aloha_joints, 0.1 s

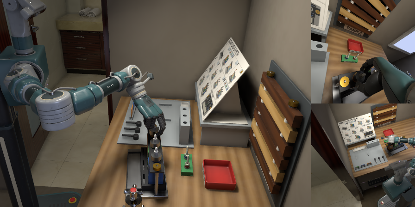R joints 107 64 -103 112 61 -93 95, 535 -316 153, 0 0 -100, 65 -76 0, 37, tips 19 25 123, 25 77 125, 7 77 125, -10 42 57, -22 42 51. Torso joints 655. Base. Camera 359 -1203 750, 18 86 -47, 98 -19 2
[1.874, 1.119, -1.804, 1.951, 1.066, -1.627, 1.664, 0.38, 0.019, 0.025, 0.123, 0.025, 0.077, 0.125, 0.007, 0.077, 0.125, -0.010, 0.042, 0.057, -0.022, 0.042, 0.051, 0.655, 0.000, 0.000, 0.000]

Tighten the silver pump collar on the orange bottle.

[1.867, 1.219, -1.781, 1.988, 1.065, -1.434, 1.350, 0.36, 0.018, 0.026, 0.123, 0.025, 0.076, 0.125, 0.007, 0.075, 0.125, -0.010, 0.042, 0.057, -0.022, 0.042, 0.051, 0.655, 0.000, 0.000, 0.001]
